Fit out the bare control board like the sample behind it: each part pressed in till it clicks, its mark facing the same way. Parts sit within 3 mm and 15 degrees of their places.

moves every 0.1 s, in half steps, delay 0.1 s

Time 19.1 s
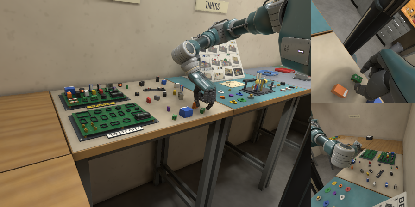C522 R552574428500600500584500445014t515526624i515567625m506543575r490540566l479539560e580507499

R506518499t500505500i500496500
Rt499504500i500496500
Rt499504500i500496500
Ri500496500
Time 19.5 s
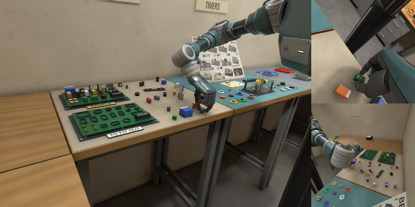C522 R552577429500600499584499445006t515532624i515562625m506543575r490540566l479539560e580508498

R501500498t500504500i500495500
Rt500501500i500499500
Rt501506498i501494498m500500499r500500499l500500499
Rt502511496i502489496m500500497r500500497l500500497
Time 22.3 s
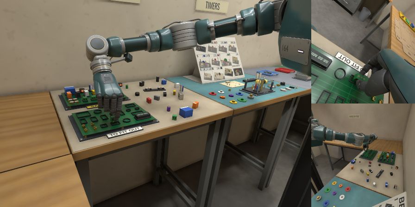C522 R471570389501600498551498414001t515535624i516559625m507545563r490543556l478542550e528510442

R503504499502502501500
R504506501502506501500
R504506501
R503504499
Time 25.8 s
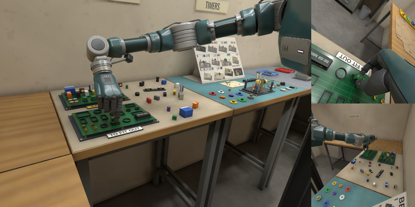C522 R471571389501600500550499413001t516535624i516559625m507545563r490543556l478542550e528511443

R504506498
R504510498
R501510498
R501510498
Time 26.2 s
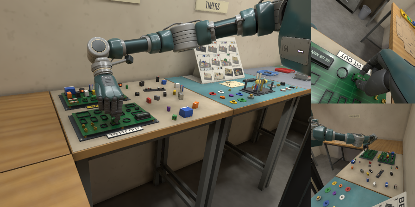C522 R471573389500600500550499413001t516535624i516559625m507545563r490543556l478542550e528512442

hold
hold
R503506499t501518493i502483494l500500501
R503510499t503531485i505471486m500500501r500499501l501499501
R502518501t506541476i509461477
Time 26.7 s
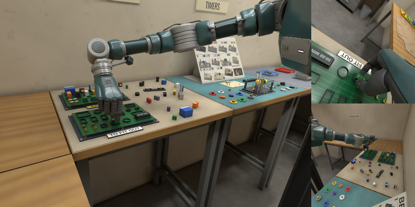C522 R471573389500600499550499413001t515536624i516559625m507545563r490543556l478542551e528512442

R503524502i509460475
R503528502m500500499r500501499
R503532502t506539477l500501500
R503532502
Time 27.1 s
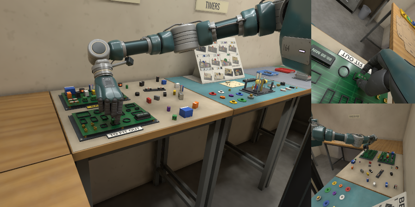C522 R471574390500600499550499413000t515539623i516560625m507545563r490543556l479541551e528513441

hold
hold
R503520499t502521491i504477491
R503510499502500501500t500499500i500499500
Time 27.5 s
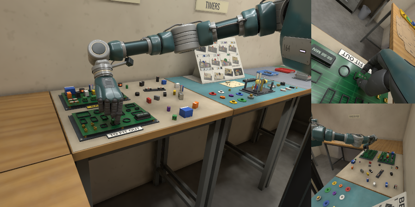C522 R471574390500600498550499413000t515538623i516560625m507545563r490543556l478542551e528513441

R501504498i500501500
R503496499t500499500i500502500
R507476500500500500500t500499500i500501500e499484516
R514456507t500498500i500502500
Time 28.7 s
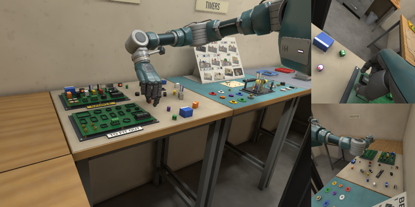C522 R506567418499600499555500416015t515526624i516569625m506544573r490540564l478540557e555509484

R583536563r500500502l500500502
R553536539501498498500
R525524517
Rl501499501
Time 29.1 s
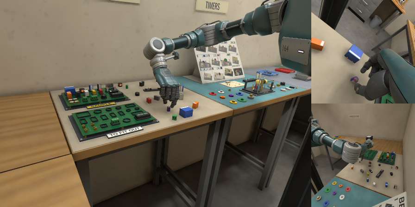C522 R518574428500600499556499417015t515526624i516568625m506543574r490540566l478540559e566510492

hold
hold
hold
R501512498t500505500i500496500
R501522498
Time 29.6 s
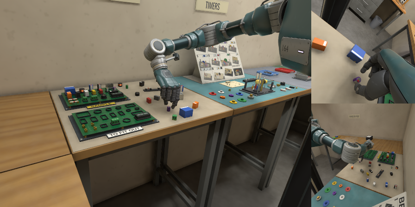C522 R518574428500600499556499417014t515526624i516568625m506543574r490540566l479539560e566510492

R503518499i500496500
R503506499t500504500i500496500
Rt500504500i500496500
Rt500504500i500496500
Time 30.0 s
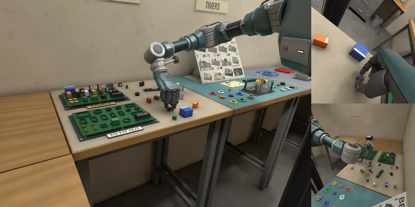C522 R518577428500600499556499417006t515532624i516563625m506543574r490540566l479539560e566511491

Rt500504500i500495500
Rt500504500i500495500
Rt500501500i500499500
Rt500505498i501495498m500500499r500500499l500500499
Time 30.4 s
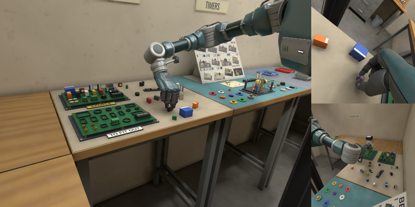C522 R518577428500600499556499417003t515534625i516560626m506543574r490540566l479539560e566511491

Rt500509497i501492497m500500497r500500497l500500497
Rl501500497
Ri501492497m500500497r500500497
Rt501509498m500500497r500500497l501501497
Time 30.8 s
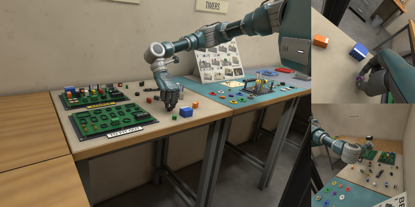C522 R518577428500600499556499417001t515535624i516559625m506544572r490540563l479539557e566511491

Rm500500497
R501486496500506500500i501492498m500500497r500500497
R499464494500518500500m500500497r500500497l500500498
R495450494500540500500
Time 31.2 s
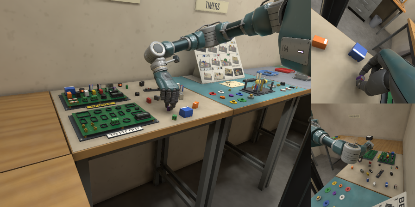C522 R518574428501600499552499414001t515536624i516559625m506544568r491540560l479540554e567510492

R490452493500568500500t501508497m500500497r499501497l500500498e543472529
R483466493500586500500e552474530
R474482492500594500500m500500497l500501499e548478525
R465494491500596500500
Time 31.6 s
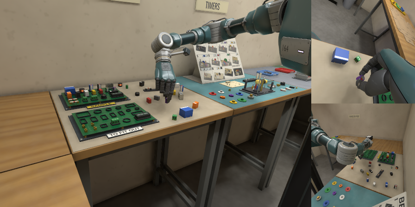C522 R514567427501600499500499400001t515535624i516559625m506544565r490541557l479540552e576505498

R457498488500596500500
R456500487500594500500m500501498r500501499l500501499
R456500487500590500500
R457500488500586500500
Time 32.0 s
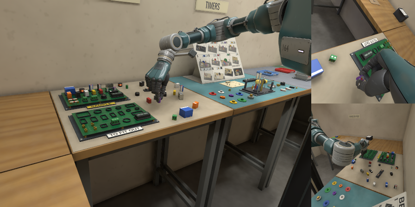C522 R505567425502600499440500420002t515535624i516559625m506545563r490541557l478541551e579504499

R457500488502584501500r500502499
R457500488502584501500
R453498487501590503500
R453498487501594503500
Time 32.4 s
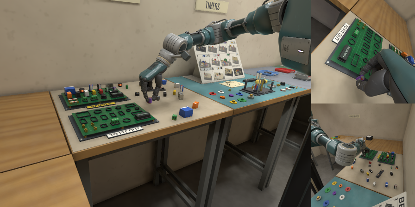C522 R496567423501600498406501467002t515535624i516559625m506545562r490543556l478541551e573509495

R455500488502598501500
R461500490502598501500
R471502493502598501500
R482504495503594499500e434538431
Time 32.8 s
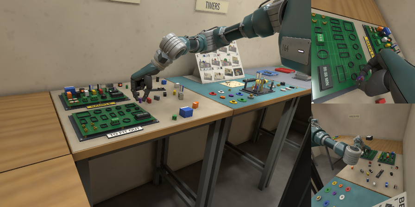C522 R488567421499600497406500533002t515535624i516559626m506545562r490543556l478541551e560519484

R491514496503574499500
R495522497503548499500
R501522498503524499500
hold
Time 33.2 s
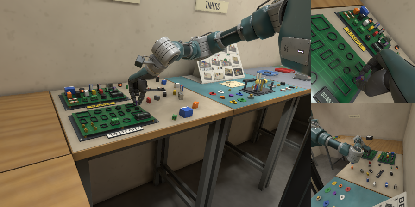C522 R486571421499600498425500566002t515535624i516559625m506545562r490543556l478541551e553525475

hold
hold
hold
R501504498502498501500
R501508498501494503500
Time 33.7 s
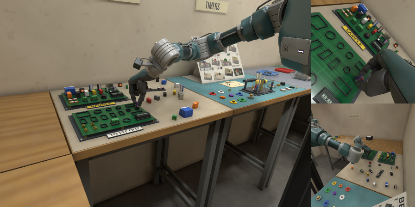C522 R486571421499600499425500566002t515535624i516559625m506545562r490543556l478541551e553525475

R501512498
R501512498
R502510497
R502508497
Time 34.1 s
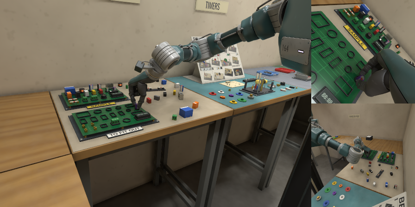C522 R486573421498600499423499564002t515535624i516559625m506545562r490543556l478541551e554526475

hold
hold
hold
R501502498t501504499i501496499
R501500498t500501500i500500501
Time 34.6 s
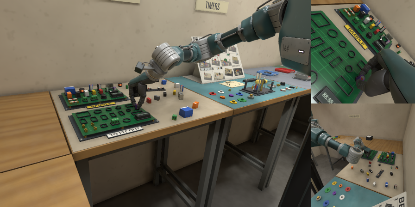C522 R486574421498600499423499564002t515536624i516559625m506545562r490543556l478541551e554526475

Rt500499500i500501500
Rt500498500i500502500
Rt500498500i500502499
R501496498t500497500i499503500
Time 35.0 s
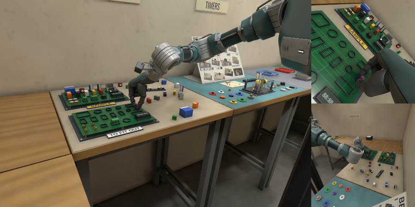C522 R486574421498600499423499564004t515534624i516561626m506545562r490543556l478541551e554526475

R501490498t500496500i499504500m500499504r500498504l500500502
R501482498501500498500t500496500l500499503
R501478498m500499508r500498507l501498506
R501478496501500496500m500500504r500500504
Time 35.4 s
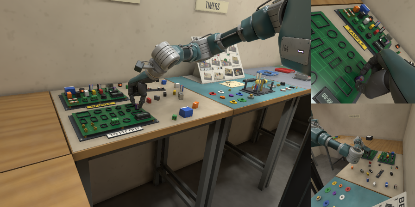C522 R486572421499600499423499564010t515530624i515565626m507544566r490541559l478541553e553525475

Rt500499500r500500504l500500503
R499494497m500500502r500500502l500500502
Rr500500502l500500502
Rr500500502l501499502
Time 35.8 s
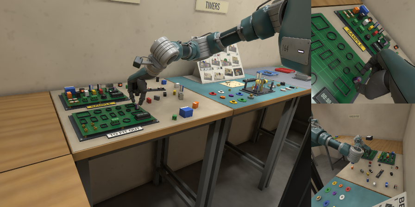C522 R486569421500600499423501564011t515529624i515566626m507544570r490541564l478540558e553524475

Rm500500502
R503500499t500504500i501493499m500500504r500499501
R503500502
Rt500504500i501494500
R503500499t500504500i500496500
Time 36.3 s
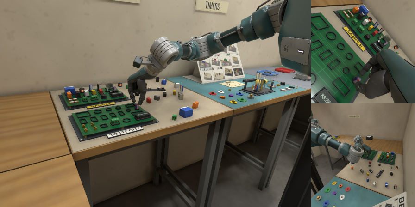C522 R486570422500600499423501564005t515532624i516560625m507543574r490540566l479539559e553524475

Rt500504500i500496500
Rt500504500i500495500
Rt500504500i501496500
Rt500504500i501495500
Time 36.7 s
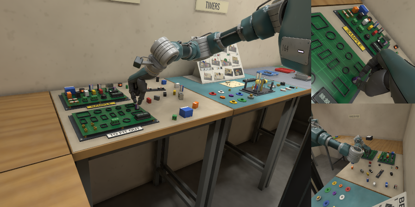C522 R486570422500600499423501564000t515536624i516555626m507543575r490540566l479539559e553524475

R501502498t500504500
R502506497t500504500i500497500
R504510498t500504500
R506516499t500505498i501494498m500500499
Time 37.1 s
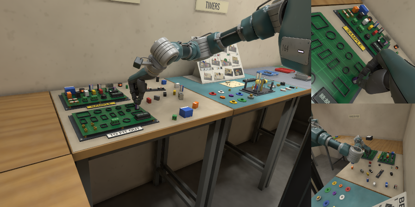C522 R486570421500600499423501564000t515540625i517552626m507543575r490540566l479539559e553525475

R506522499t501513495i502485494m500500497r500500498l500501498
R507528500t502521491i504478490r500500497l500500497
R508530498501500498500t502522491i504478490m500500497
Rm500500497r500500497l501500498
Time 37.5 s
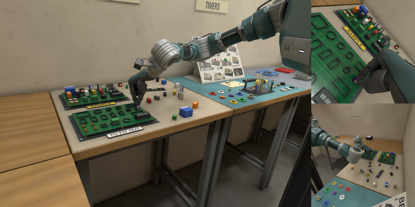C522 R486571422499600499423499564000t515541624i517551625m507544572r490540564l479539557e554525475

R508530498m500500497r500500497l501501498
Rm500500497l501501498e503502502
Rm500500497r500500497l500500498
Rm500500497l500500498
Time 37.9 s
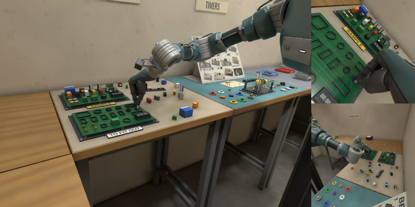C522 R486571421498600499423499564000t515542624i517551625m507544568r490540561l479540555e554525475

R508526498
R506512499501500498500t502511495i502487494m500500501r500500501l500500501
R504496501500500500500t500495499i499505499m500500505r500500502l500500503
R512494511t500484501i498518500m500500506r499501505l500499503
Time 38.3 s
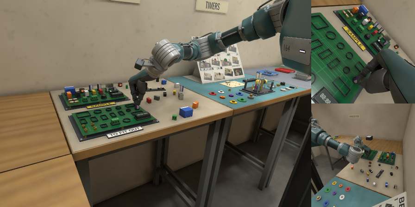C522 R486571422498600499423499564000t515541624i517551625m507544567r491540560l479540554e554525476

R525494527t500483501i498519500m499500506r500500504
R548496557502496501500m499500502r500500504l500500502
R567496587502494501500m500500502r500500502l500500502
R579498605500492500500r500500502e609452591
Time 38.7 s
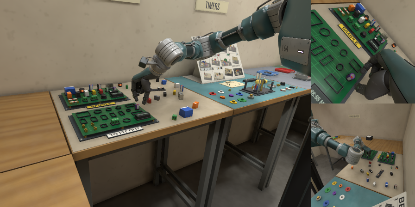C522 R492570430498600500422499563016t515525624i515569625m506543573r490540564l479539557e564522485

R581498608501488498500l500500502e620436587
R581498608501486498500
R582498607501484498500
R582498607499482497500
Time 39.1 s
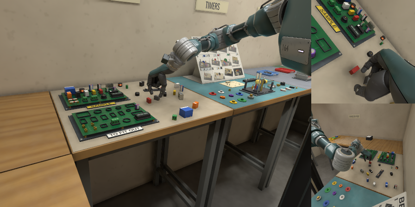C522 R508570452498600500417499556018t515523624i515570625m507543574r490540566l478539559e590508501

R581498608499482497500
R581498608501484498500
R581498608501486498500
R581498606501490498500
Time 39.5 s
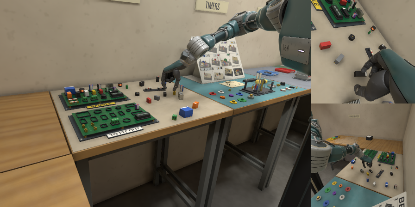C522 R525570475500600500411500546018t515523624i515570625m507543574r490540566l478539559e615487505

R575500599500494500500e584416483
R556504574500496500500
R536508546
R516508518
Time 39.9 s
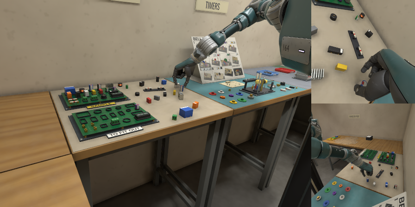C522 R538571493500600500409500542018t515523624i515570625m507543574r490540566l478539559e627475502

hold
hold
R499500497
hold
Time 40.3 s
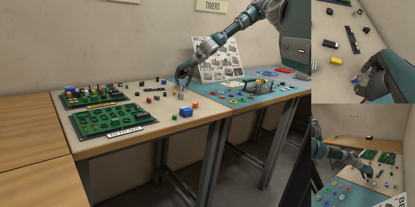C522 R539572495500600500409500542018t515523624i515570625m507543574r490540566l478539559e627474502

R499506497t500505500i500496500
R498518496
R498522496t500505500i500496500
R499514497t500505500i500496500
